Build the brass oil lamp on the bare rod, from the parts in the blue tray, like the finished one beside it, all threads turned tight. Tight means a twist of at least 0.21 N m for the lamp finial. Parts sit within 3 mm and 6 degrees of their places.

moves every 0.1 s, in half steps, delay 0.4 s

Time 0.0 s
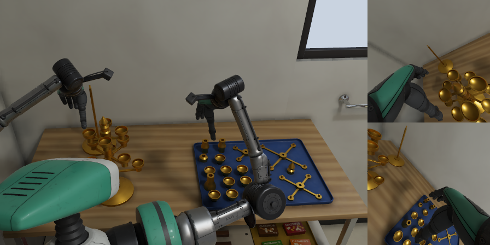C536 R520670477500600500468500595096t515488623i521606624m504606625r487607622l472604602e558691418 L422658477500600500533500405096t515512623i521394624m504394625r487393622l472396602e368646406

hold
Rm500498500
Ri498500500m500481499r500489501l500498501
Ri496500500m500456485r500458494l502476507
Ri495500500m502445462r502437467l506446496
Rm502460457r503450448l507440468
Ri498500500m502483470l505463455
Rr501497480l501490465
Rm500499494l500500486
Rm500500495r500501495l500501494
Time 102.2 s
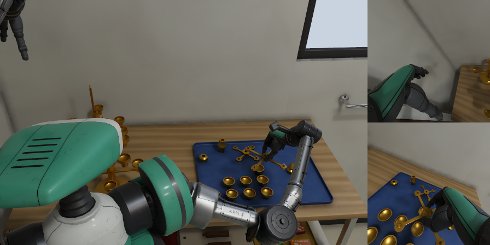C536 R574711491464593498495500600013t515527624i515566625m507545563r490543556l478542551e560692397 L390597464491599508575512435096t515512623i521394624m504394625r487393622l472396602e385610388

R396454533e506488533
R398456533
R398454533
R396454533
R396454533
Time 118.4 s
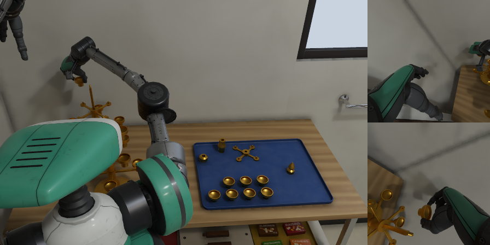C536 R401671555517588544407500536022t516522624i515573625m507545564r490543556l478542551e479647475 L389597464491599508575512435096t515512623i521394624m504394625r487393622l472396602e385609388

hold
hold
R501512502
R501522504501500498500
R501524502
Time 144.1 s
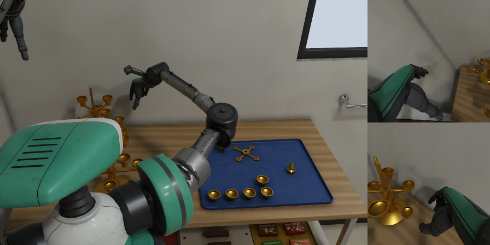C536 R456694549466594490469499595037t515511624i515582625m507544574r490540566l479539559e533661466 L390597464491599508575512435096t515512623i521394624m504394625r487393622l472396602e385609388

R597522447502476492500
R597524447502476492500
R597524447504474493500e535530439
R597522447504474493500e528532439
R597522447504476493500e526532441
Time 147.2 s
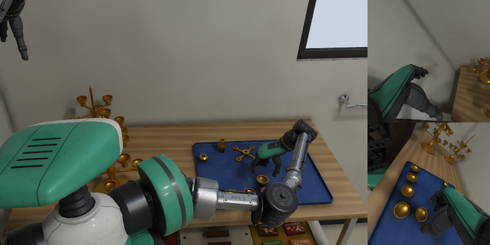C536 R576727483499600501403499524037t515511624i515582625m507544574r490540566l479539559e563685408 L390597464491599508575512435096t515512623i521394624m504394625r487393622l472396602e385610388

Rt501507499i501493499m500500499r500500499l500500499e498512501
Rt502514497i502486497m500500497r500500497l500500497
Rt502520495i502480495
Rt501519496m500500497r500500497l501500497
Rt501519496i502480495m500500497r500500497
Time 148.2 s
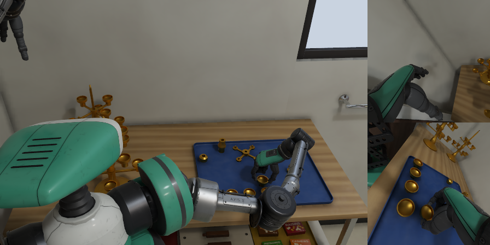C536 R576736483499600501403499524022t515521624i515572625m507544570r490540562l479539556e562689408 L390597464491599508575512435096t515512623i521394624m504394625r487393622l472396602e385609388

Rm500500497r500501498l500501499
R498498499
hold
Rm500501499r499501499l500501499
R500498500
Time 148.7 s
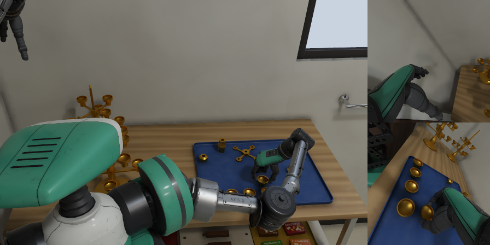C536 R576736483499600501403499524022t515521624i515572625m507544565r490541558l479540552e562689408 L390597464491599508575512435096t515512623i521394624m504394625r487393622l472396602e385609388

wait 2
R492478500
R479456503499502502500
R448446507500504500500
R420446512500506500500
R401448513500506500500
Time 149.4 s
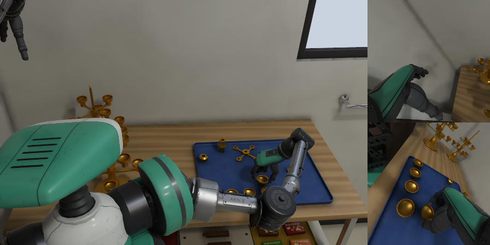C536 R576735483499600501403499524022t515521624i515572625m507545562r490542556l478541551e562689408 L390597464491599508575512435096t515512623i521394624m504394625r487393622l472396602e385609388

R395454514499506502500
R393456515499506502500
R393458515499508502500
R393458515500508500500e500502508
R395458516502506501500t500519495r500501499
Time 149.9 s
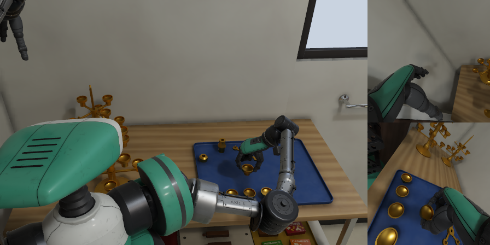C536 R558722485499600501404499528022t515521624i515572625m507545562r490542556l478541551e562688404 L390597464491599508575512435096t515512623i521394624m504394625r487393622l472396602e385609388

R394456518501506502500
R393456515499506502500
R393458515500506500500
R395458516502508501500e497488549
R395458516501508502500
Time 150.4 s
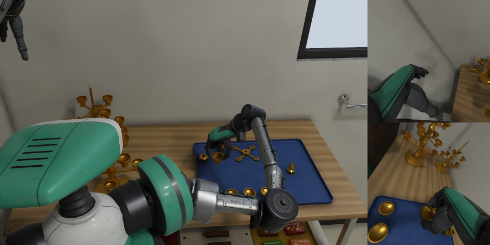C536 R531711489500600500406500534022t514521624i515572625m507545562r490542556l478541551e562687405 L390597464491599508575512435096t515512623i521394624m504394625r487393622l472396602e385610388

R393456515501506502500
R393458513500506500500
R395456516500508500500
R395458516500508500500
R395458516501506502500
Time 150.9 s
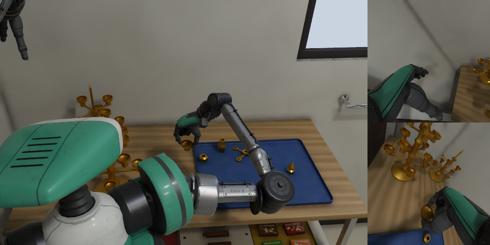C536 R506701494500600501408499539022t514521624i515572625m507545562r490543556l478541551e562683417 L390597464491599508575512435096t515512623i521394624m504394625r487393622l472396602e384609388

R393458515501506502500
R394458518502508501500
R393462522502508501500
R394466526502506501500
R394470532499506502500
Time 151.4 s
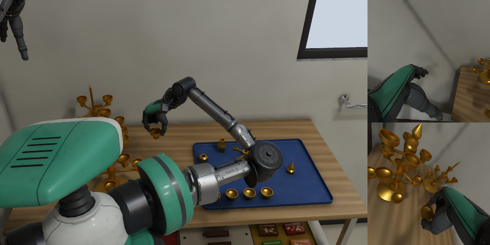C536 R478690498500600500410500544022t514521624i515572625m507545562r490543556l478541551e557673437 L390597464491599508575512435096t515512623i521394624m504394625r487393622l472396602e384609388

R395472537499508502500
R396476541502508501500
R397480545502508501500e410462553
R399486552502506501500e407464546
R400488557502506501500e401468540
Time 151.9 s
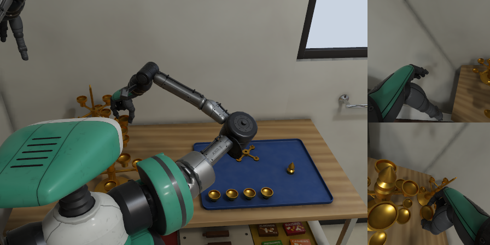C536 R448680505500600500414500550022t514521624i515572625m507545562r490543556l478541551e542662458 L390597464491599508575512435096t515512623i521394624m504394625r487393622l472396602e384609388

R401492561502508501500e398476533
R406496560504508501500e398478525
R412512558504506501500
R423530550502506501500
R452546535
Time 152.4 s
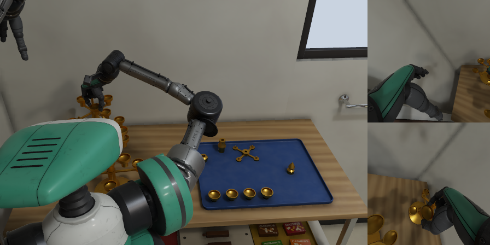C536 R421676518501600500417501555022t514521624i515572625m507545562r490543556l478541551e518653472 L390597464491599508575512435096t515512623i521394624m504394625r487393622l472396602e385610388

R480546520
R500530508
hold
hold
Rt502519496
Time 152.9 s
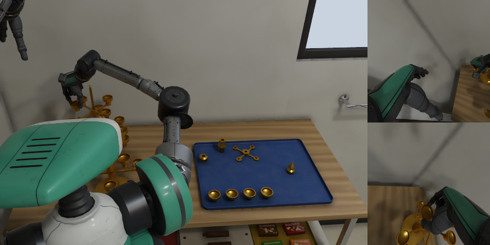C536 R403681530501600500420501559022t514521624i515572625m507545562r490543556l478541551e495651477 L389597464491599508575512435096t515512623i521394624m504394625r487393622l472396602e385609388

R500502500
R500512500
R502520501
R502524499
R502520499
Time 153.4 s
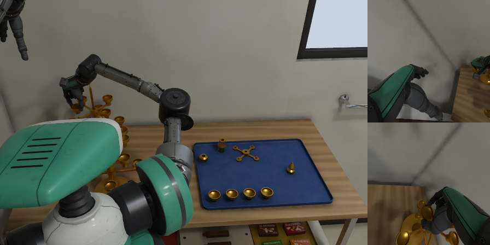C536 R402685531500600501420500560022t514521624i515572625m507545562r490543556l478541551e495653477 L390597464491599508575512435096t515512623i521394624m504394625r487393622l472396602e385609388

R500520500
R499518502
R500512500
hold
hold
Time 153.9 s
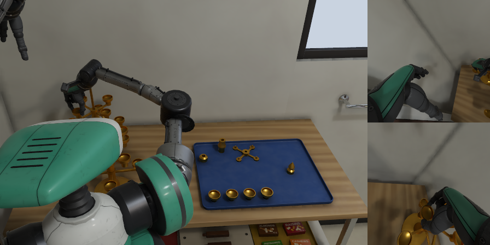C536 R403690531501600501420500560023t514521624i515572625m507545562r490543556l478541551e496655478 L390597464491599508575512435096t515512623i521394624m504394625r487393622l472396602e385609388

Rt501510498i501490498
Rt500501500i500499500
Rt500499500i500501500
Rt500499500i500501500
Rt500498500i500502500
Rt500497500i500502500
Rt501492500i501508500m500499504r500500503l500500502
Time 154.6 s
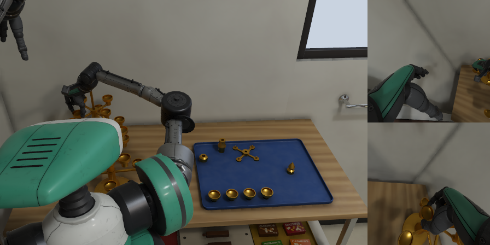C536 R403692531501600501420500560025t514519624i514573625m507545562r490543556l478541551e496656478 L390597464491599508575512435096t515512623i521394624m504394625r487393622l472396602e385609388

Rm500498507r500499504l500499503
Rt501496500m500499508r500498507l501498506
Rm499500506
Rm499500505r500500504l500500503
Rr500500502l500500502
Rm500500502r500500502l500500502
hold
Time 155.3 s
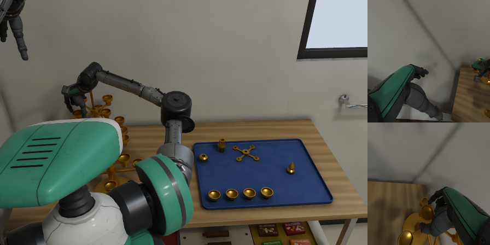C536 R403692531501600501420500560036t515511624i515582625m507543569r490541560l478540554e496656478 L390597464491599508575512435096t515512623i521394624m504394625r487393622l472396602e385609388

Rr500500501
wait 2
R500476500e499482496
R500448500r500499501
R507416498500502500500
R520408493499506502500
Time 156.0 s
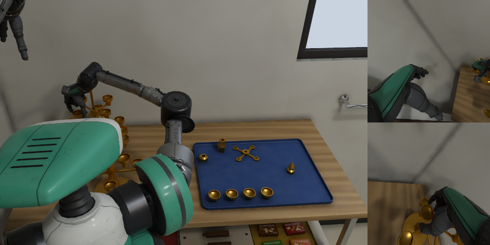C536 R403692531501600501420500560036t515511624i515582625m506543574r490541565l478540559e496656478 L390597464491599508575512435096t515512623i521394624m504394625r487393622l472396602e385609388

R554430489497516503500
R589470484495526505500
R610506481492532506500
R615526479492532508500t500503500i500497500e612522474
R613536478492532508500t500505500i500495500e611528465
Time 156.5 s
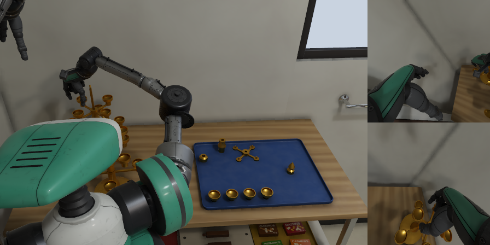C536 R405675530499600501422499562036t515511624i515582625m506543574r490540566l478540559e496650477 L389597464491599508575512435096t515512623i521394624m504394625r487393622l472396602e385609388

R611536478492532508500i500495500e604530457
R611538479492532508500t500502500
R613536480492532508500t500508499i500492499m500500498r500501498l501500499
R614538482494532509500t500500501i500499500m501500500r500501500l501499501
R614536484494532509500t501507499i501492499m500500499r500500499l501500500
